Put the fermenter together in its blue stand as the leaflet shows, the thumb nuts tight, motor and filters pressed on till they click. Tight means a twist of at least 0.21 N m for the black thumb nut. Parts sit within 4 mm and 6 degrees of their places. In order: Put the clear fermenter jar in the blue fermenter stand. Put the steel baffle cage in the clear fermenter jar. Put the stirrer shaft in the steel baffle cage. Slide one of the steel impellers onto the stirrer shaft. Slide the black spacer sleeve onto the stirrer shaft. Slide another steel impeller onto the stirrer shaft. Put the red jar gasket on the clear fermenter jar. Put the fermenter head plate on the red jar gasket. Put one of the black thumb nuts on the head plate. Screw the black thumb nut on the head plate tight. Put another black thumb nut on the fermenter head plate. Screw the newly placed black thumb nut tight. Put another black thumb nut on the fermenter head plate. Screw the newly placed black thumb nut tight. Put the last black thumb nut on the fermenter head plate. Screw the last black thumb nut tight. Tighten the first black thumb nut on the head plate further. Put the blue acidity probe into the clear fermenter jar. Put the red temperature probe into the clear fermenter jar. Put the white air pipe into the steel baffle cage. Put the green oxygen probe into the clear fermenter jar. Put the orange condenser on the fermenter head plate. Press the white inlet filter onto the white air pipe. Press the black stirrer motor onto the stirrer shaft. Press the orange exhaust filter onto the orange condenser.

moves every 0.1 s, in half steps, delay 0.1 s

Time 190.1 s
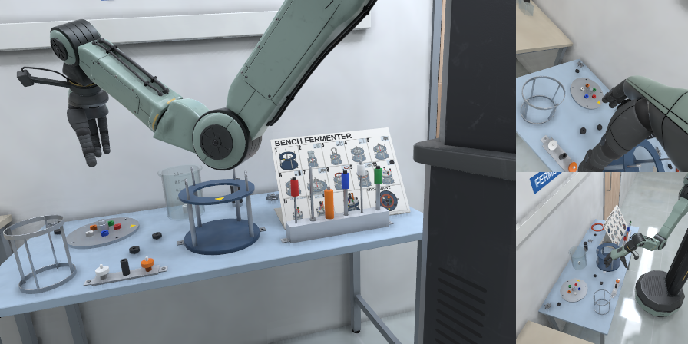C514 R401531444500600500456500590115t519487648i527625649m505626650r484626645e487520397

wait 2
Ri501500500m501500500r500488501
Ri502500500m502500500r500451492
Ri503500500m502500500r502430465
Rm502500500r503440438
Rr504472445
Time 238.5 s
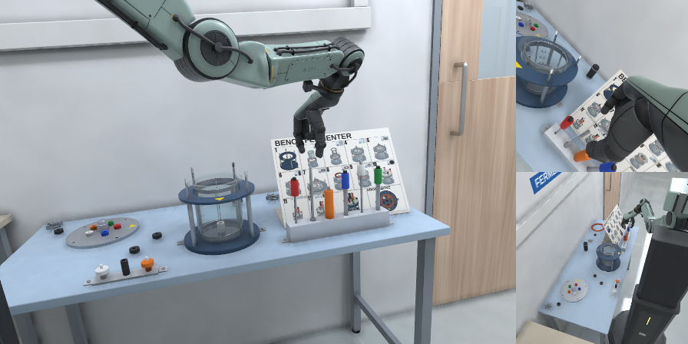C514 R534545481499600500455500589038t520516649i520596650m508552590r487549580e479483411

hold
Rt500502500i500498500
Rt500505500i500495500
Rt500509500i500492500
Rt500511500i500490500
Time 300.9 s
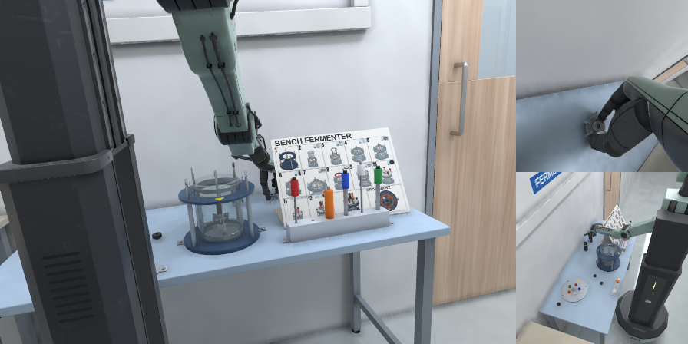C514 R508604570500600500569500572017t519530648i520580650m508553583r487549574e486522463

R500500500t501514497i502486497m500500498
R501500498t501514497i502485496m500500498r500501498
R499498497500500500500
R499494497t501515496i503484495m500500498r500500498
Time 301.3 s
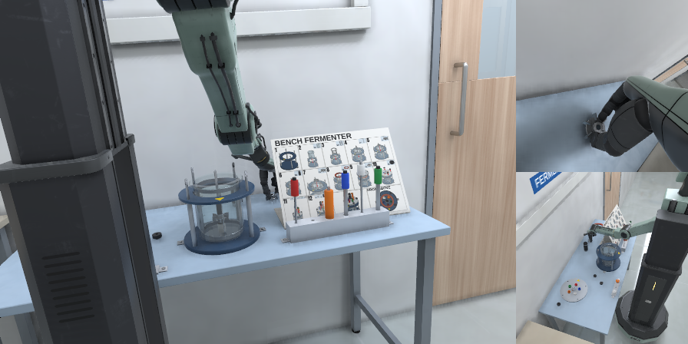C514 R508604570500600500569500572013t520533648i520578650m508553581r487550571e486522463

R500486500t501516496m500501497r500501498
R500474500t501510498i501491498r500501498
R501456498t501509498i501492498m500501497r500501498
R503440495t501509498i501491498
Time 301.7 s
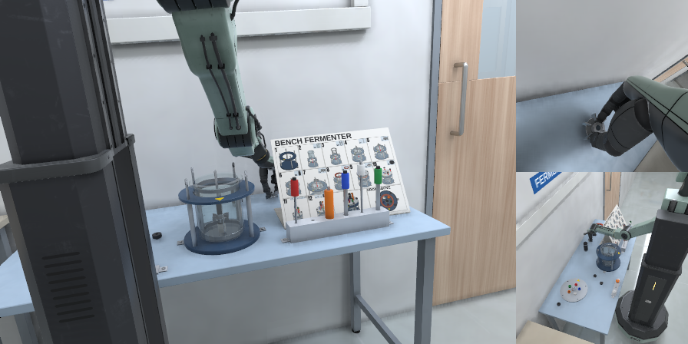C514 R508601570500600500569500572013t519533648i521577650m508554578r487551569e486524461

R510434483t500505499i501495499
R516432472500498500500t499493502i499507502m500498514r500497512
R520430465499496502500t499496503i499505503
R519444471t499498502i499503502
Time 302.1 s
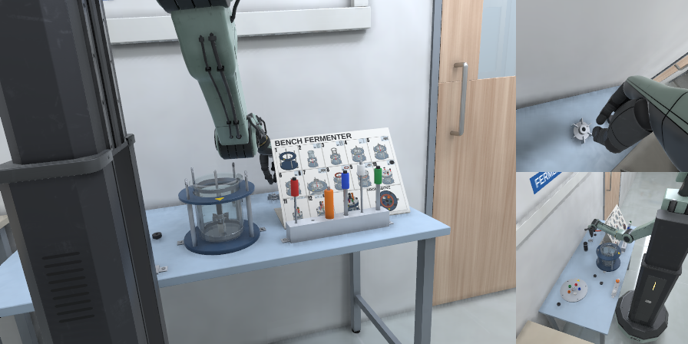C514 R510587567500600501569499573000t520542647i522568648m508553578r487550570e487530455

R511474485t500504501i500497501
R502496497498500499500t500506500i500495500
Rt500506500i500495500
Rt500506500i501494500
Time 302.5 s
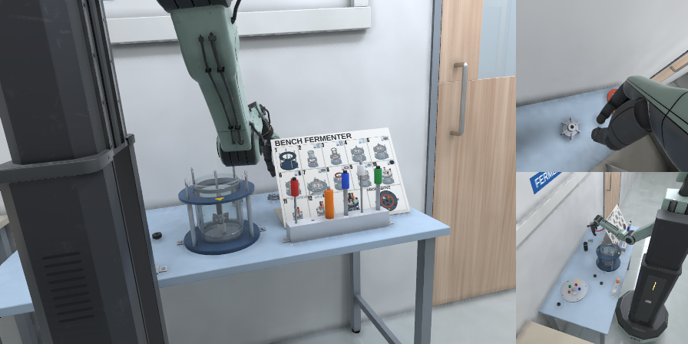C514 R513579563500600501568500574001t519541649i521571651m508552590r487549580e488533452

Rt500505500i501494500
R499504502t500496500i500504500
R496520511500498500500t500491500i499509500
R493536521500496500500t500488500i498513500
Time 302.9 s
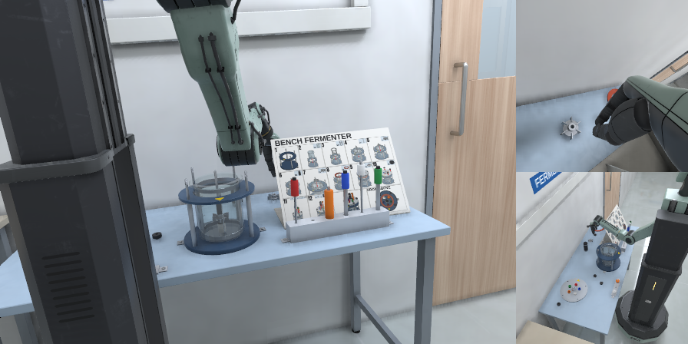C514 R512580563500600500568500574000t520546649i522565651m508552590r487549580e488533452

R491548527500494500500t500488500i498512500
R489550528500492500500t500490500i499510500
R490540522
R494526515502496501500
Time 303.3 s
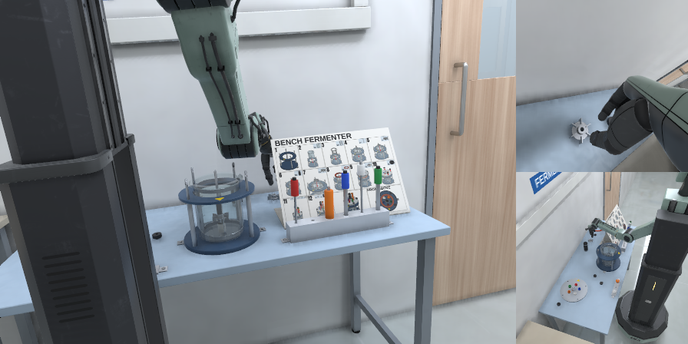C514 R510590568500600499564501577015t519532649i520580651m508552590r487549580e488528457

hold
R500502500
hold
hold
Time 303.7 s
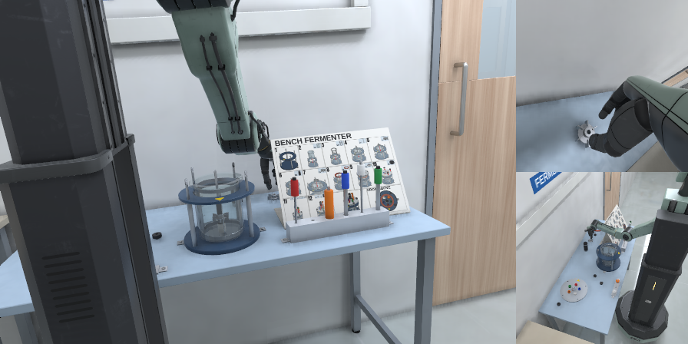C514 R510593570500600500563500578019t519529649i520583651m508552590r487549580e488526459

R500516500501502498500
R500532500
R500540500500502500500
R502538501
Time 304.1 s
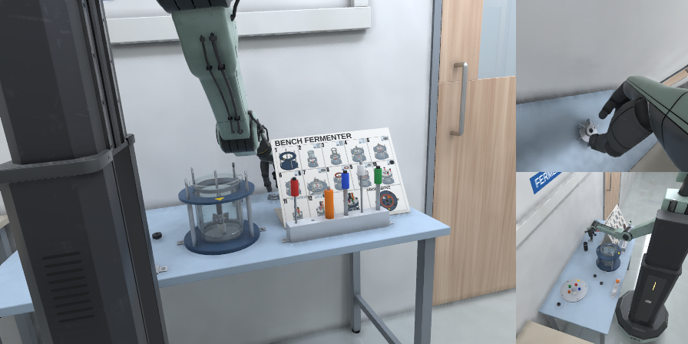C514 R510597570500600500564500577019t519529649i520583651m508552590r487549580e488526459

R500532500
R500524500
R500512500
Ri499500499
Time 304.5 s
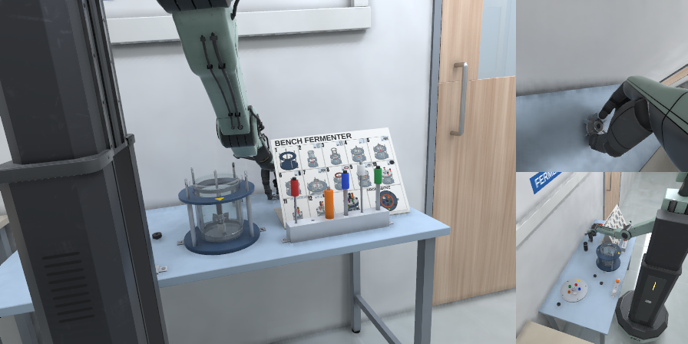C514 R510604571500600500564500577020t519529649i520583651m508552590r487549580e488523462

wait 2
Rt500501500i500498500
Ri500496500
hold
Rt501506499m500500499
Rt501508499i501495499m500500497r500500498
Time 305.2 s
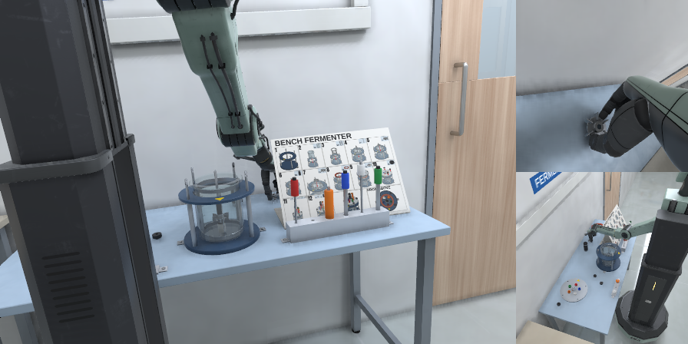C514 R510604571500600500564500577019t519528649i520582650m508552590r487549580e488523462

Rt501509498i501494498r500500497
Rm500500497r500500496
Rt500508499i501493499m500500497
Rt500508499i501492499m500500497r500501497
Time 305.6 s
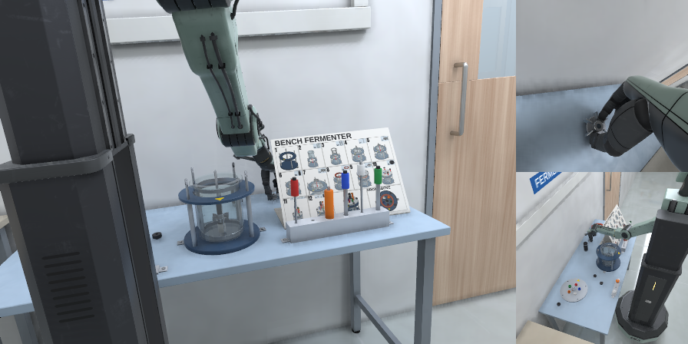C514 R510604571500600500564500577016t520532648i520581650m508552587r487549577e488523462

Rt500508498i501491498m500500497
Rt500510498i501489498m500500497r500501498
Rt501511498i502488498r500500498
hold
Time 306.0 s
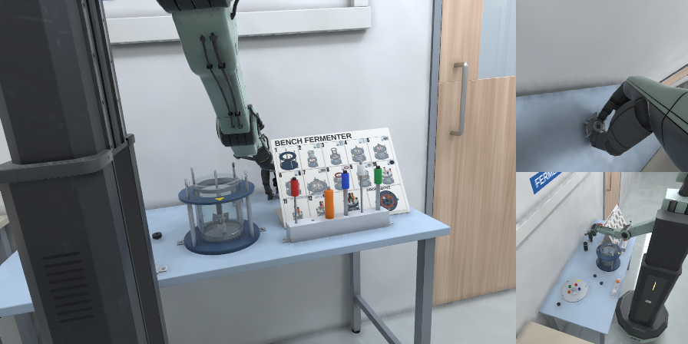C514 R510604571500600500564500577013t520534648i520580650m508552583r487550574e488523462

R501502498t501512497i502486496m500501498r500500498
R501500498t501514497i502485496
R500498500t501515496i502484495m500501498r500501498
R500498500i502490497m500500498
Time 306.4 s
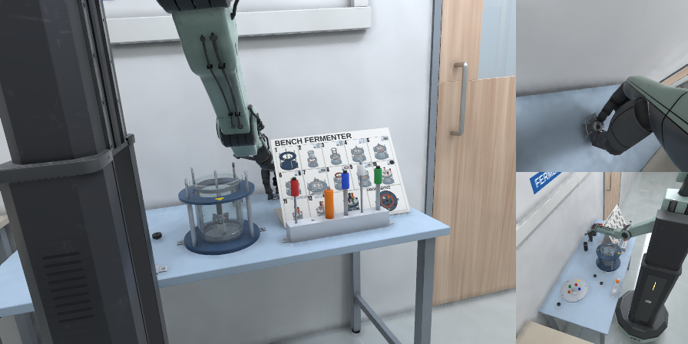C514 R510604571500600500564500577007t520537648i521575649m508553580r487550572e488523462

R500492500t501512497i502488497
R500486500t501513496i502487496r500500499
R500472500t502514496i502486496m500500499
R500460500t502515495i502485495m500500499r500501498
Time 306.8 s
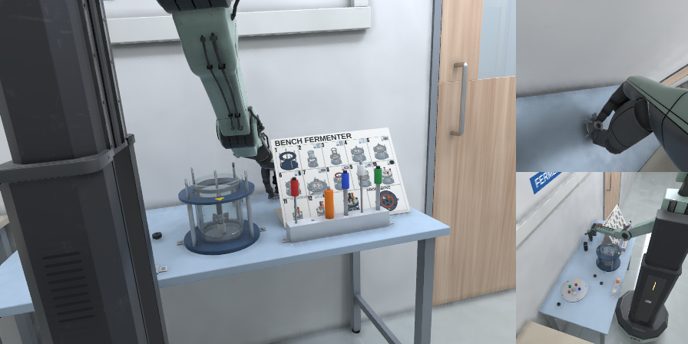C514 R510602571500600500564500577007t519538648i521575649m509553579r487551570e488524461

R500458500
R500466500t502516495i502484494m500501498
R500480500
hold
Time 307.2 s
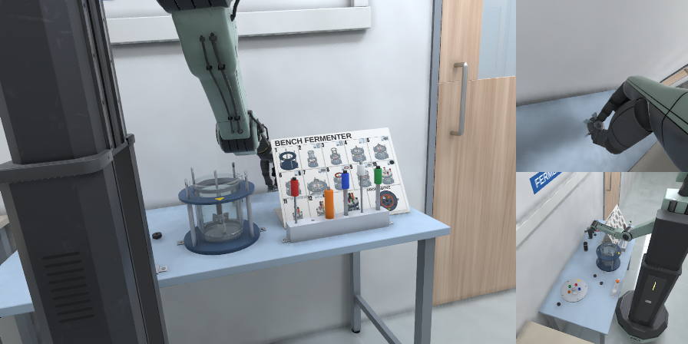C514 R510594571500600500564500577006t519539648i521575649m509554577r487552568e488526459

hold
hold
R501488498e500490500
R501472498e500474500
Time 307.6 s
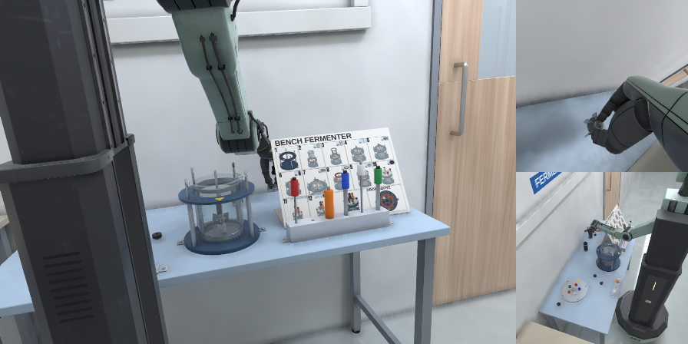C514 R510593571500600500564500577007t519538648i521575649m509554576r487552568e488526459

R500458500e500460500
R498452499e500458500
R498452499e500458500
R500462500e499458502
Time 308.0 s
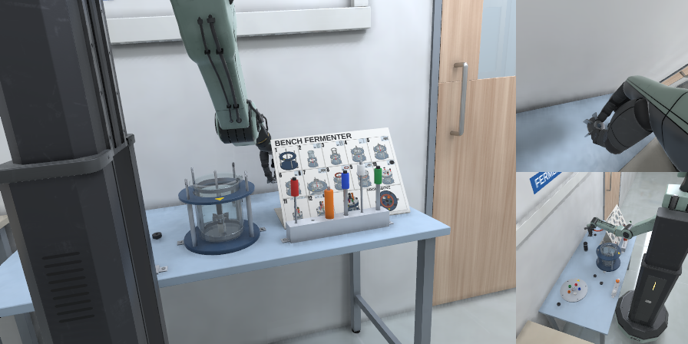C514 R510585571500600500564500577007t519538648i521575649m509554576r487552568e488519459

R500478500e501466503
hold
hold
hold
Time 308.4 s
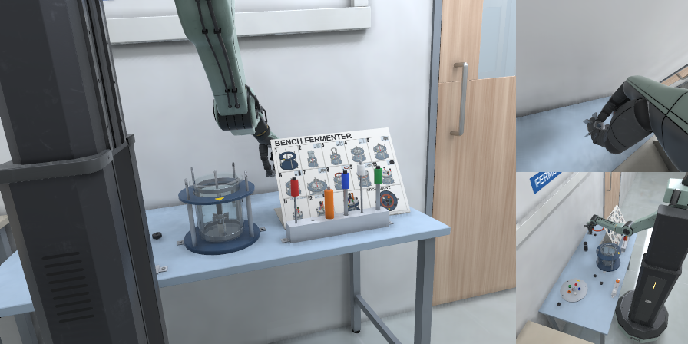C514 R510580571500600500564500577007t519538648i521575649m509554576r487552568e488512459

hold
hold
R491486483
R482474467
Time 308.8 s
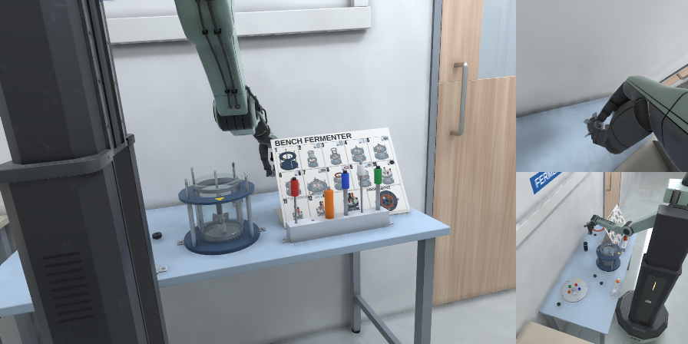C514 R509579570500600500564500577007t519538648i521575649m509554576r487552568e488512459

R476468457501498498500
R472464452500496500500
R470464451500496500500
R471466454498496499500
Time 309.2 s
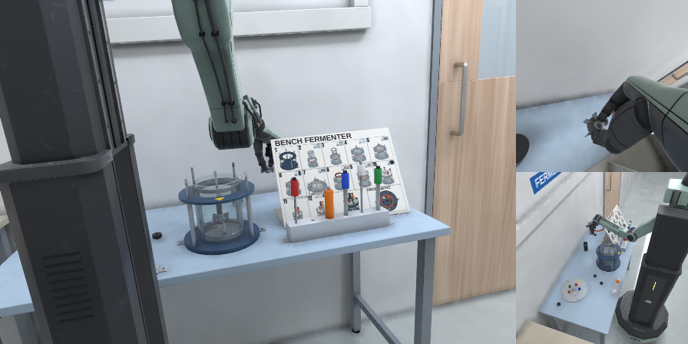C514 R504572560500600501563499578007t519539648i521575649m509554576r487552568e485522449

R472466452
R472464452498498499500
R472464452498496499500
R472464452
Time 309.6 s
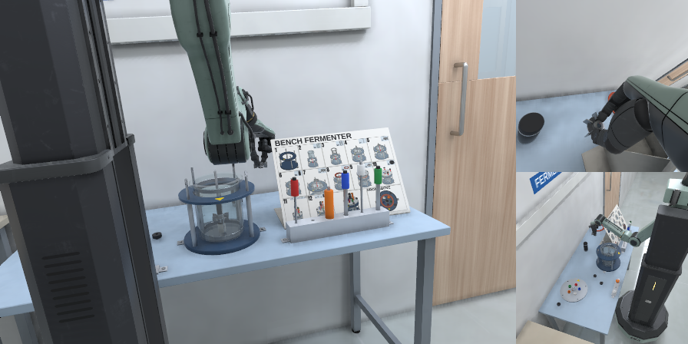C514 R498564550502600501561498579007t519539648i521575649m509554576r487552568e482529440

R472464452500498500500
R471464454500496500500
R472464452498496499500
R472464452
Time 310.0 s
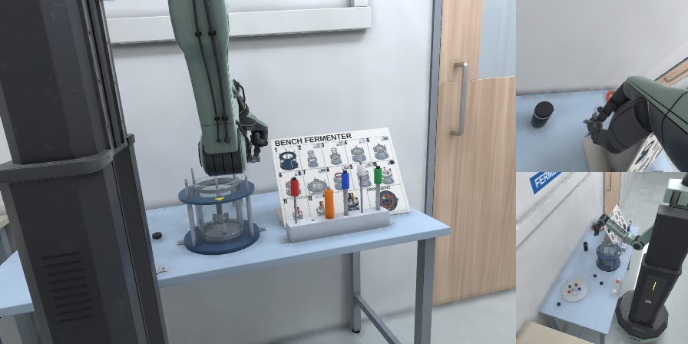C514 R492556539502600502559497581007t519539648i521575649m509554576r487552568e480533432

R471464454498498499500
R472464452498496499500
R472464452
R472464452500496500500
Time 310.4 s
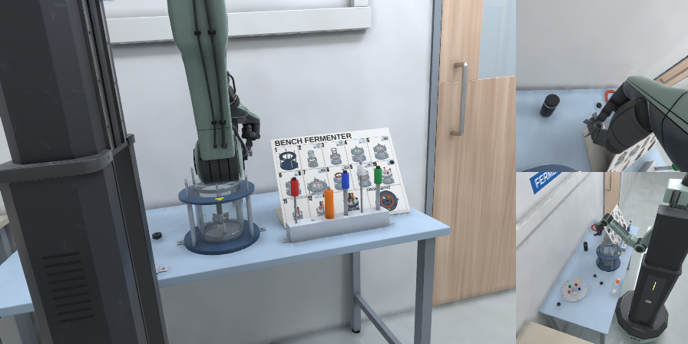C514 R486549528503600502557497582007t519539648i521575649m509554576r487552568e478536427

R471464454
R472464452497498501500
R470466451497498501500
R470470451498496499500
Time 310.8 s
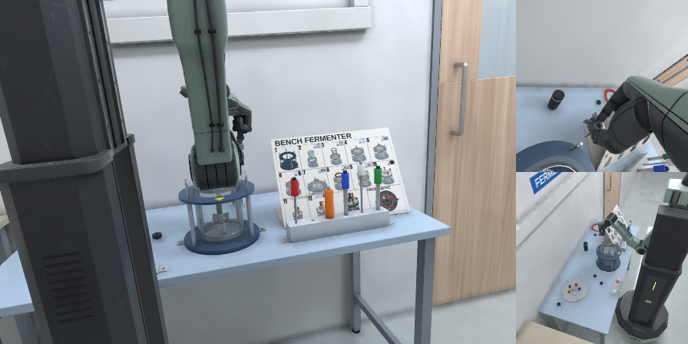C514 R480541518503600503556496583007t519539648i521575649m509554576r487552568e476538422

R470480448
R470490444497498501500
R467504444
R468516447496500502500
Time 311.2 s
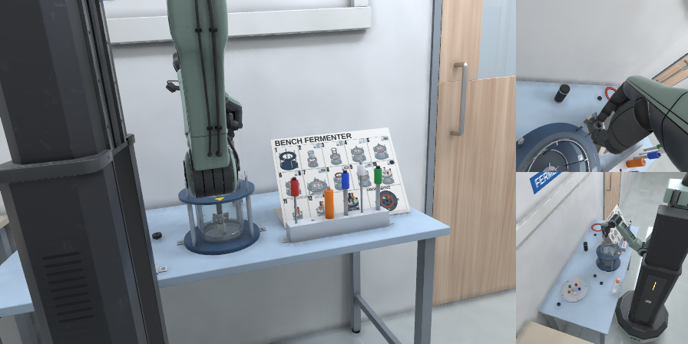C514 R473537506503600503554496584007t519539648i521575649m509554576r487552568e474539417

R473528450
R477536455498502503500
R480536463498502503500
R485530473496500502500
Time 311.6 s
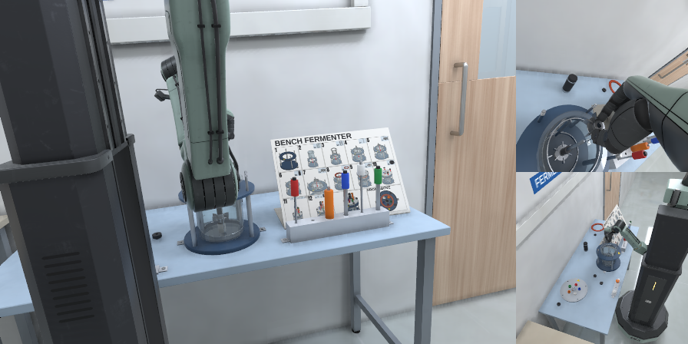C514 R467544495501600501555498583007t519539648i521575649m509554576r487552568e475542406

R492518486
R498506496499500502500
hold
hold
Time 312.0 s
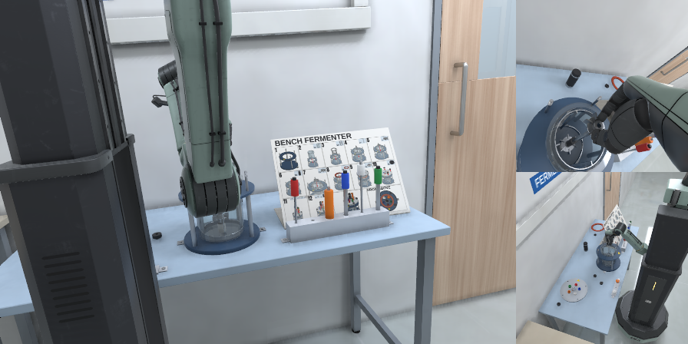C514 R466547492500600500555500584007t519539648i521575649m509554576r487552568e476543401

R501508498
R499518497498500499500
R498518499
R498516499
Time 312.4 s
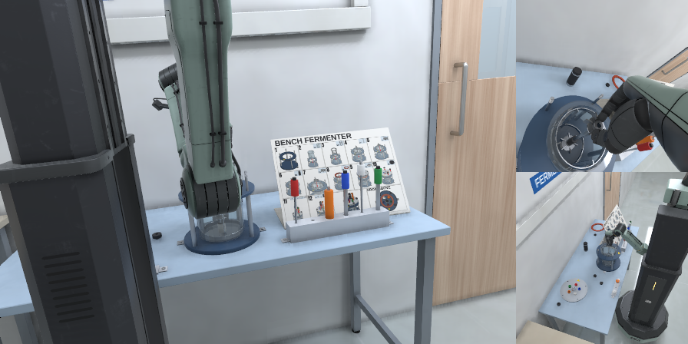C514 R466550492500600499555500584007t519539648i521575649m509554576r487552568e476544400

R500518500
R500518500
R501510498
hold
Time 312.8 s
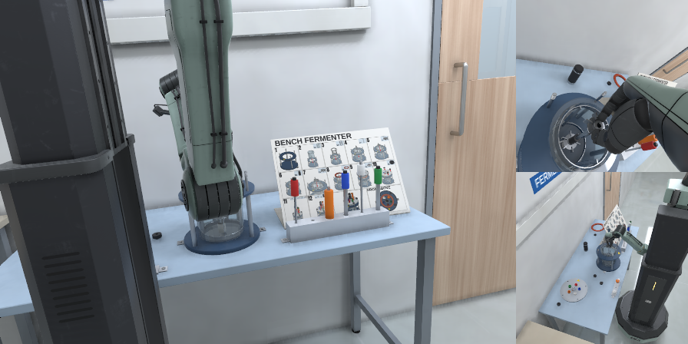C514 R466554492500600499555501584007t519539648i521575649m509554576r487552568e477544398

hold
R500514500
R500532500502500501500
R501544498504500505500
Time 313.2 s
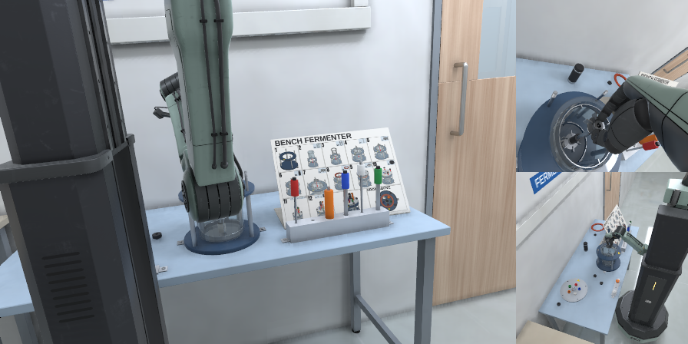C514 R466556492500600499555500584007t519539648i521575649m509554576r487552568e477544397

R503550499507500508500
R503554499
R501556498502502504500
R498550499
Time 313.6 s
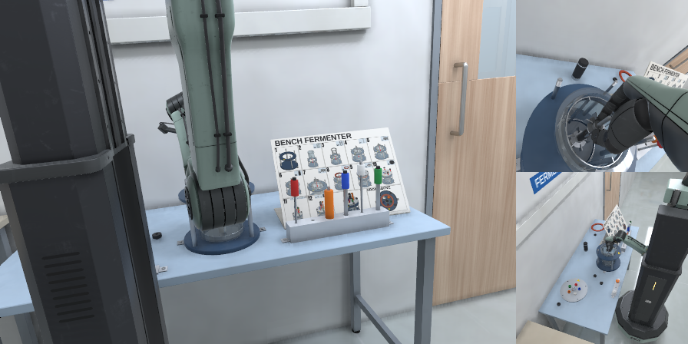C514 R466567492496600502555500583007t519539648i521575649m509554576r487552568e480545389

R500540500
R501522498
hold
hold
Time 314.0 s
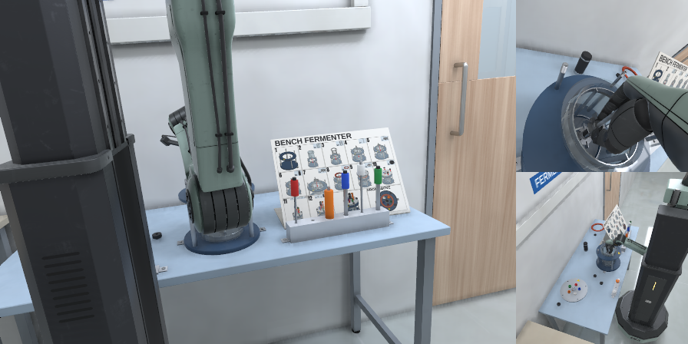C514 R466575492495600503556500583007t519539648i521575649m509554576r487552568e482545386

hold
Rt502514496i502486496m500499501
R500500500t501506498i501494498m499501504r500498504
Rt500496501i499503501m500497508r500499506
Rt500493501i499506501m500499507r500497509
Rt500492501i499506501r500498508
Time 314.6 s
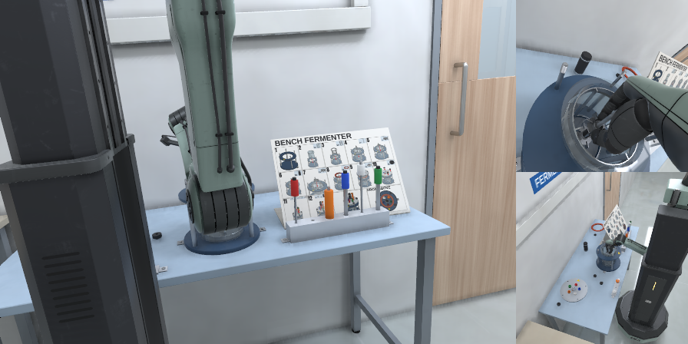C514 R466574492495600503556500583008t519537648i521576649m508552582r487550573e482545386

Rt500493501i499505501m500500503
Rt500498500i499503500m500500503
Ri500502500
Rt500501500m499500503
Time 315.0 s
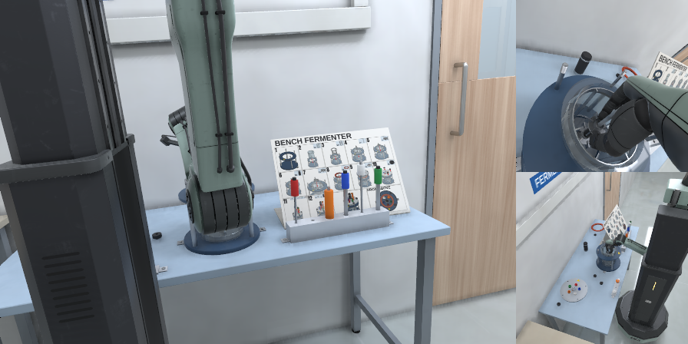C514 R466574492495600503556500583017t519530649i520582650m508552586r487548580e482545386

hold
Rm500500503
Ri499499500
R500488500
R500470500
R500448500i500498500
